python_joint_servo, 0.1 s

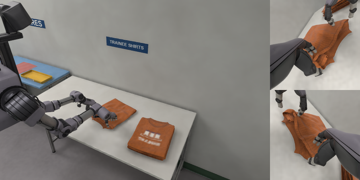R joints 24 -13 62 7 -49 -32, 613 -104 852, 8 0 -100, 86 50 7, 55, tips 15 12 124, 24 82 125, 5 82 125, -14 82 122, -35 82 109. L joints 25 -12 60 7 -49 -32, 617 104 852, 8 0 -100, -86 51 -7, 61, tips 15 -9 125, 24 -85 125, 5 -85 125, -14 -85 122, -36 -86 110. Torso joints 578. Base. Camera -159 -996 1900, 65 54 -53, 64 -77 2
right.servo_j([0.426, -0.220, 1.076, 0.123, -0.862, -0.567])
right.gripper.move(0.055)
right.move_thumb(0.015, 0.012, 0.124)
right.move_index(0.024, 0.082, 0.125)
right.move_middle(0.005, 0.082, 0.125)
right.move_ring(-0.014, 0.082, 0.122)
right.move_little(-0.035, 0.082, 0.109)
left.servo_j([0.442, -0.217, 1.055, 0.129, -0.858, -0.567])
left.gripper.move(0.061)
left.move_thumb(0.015, -0.009, 0.125)
left.move_index(0.024, -0.085, 0.125)
left.move_middle(0.005, -0.085, 0.125)
left.move_ring(-0.014, -0.085, 0.122)
left.move_little(-0.036, -0.086, 0.110)
torso.move(0.578)
base.move(0.000, 0.000, 0.000)

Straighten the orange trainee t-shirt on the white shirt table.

right.servo_j([0.433, -0.217, 1.041, 0.130, -0.834, -0.573])
right.move_middle(0.005, 0.081, 0.126)
left.servo_j([0.449, -0.213, 1.016, 0.138, -0.826, -0.574])
left.gripper.move(0.063)
left.move_ring(-0.014, -0.086, 0.122)
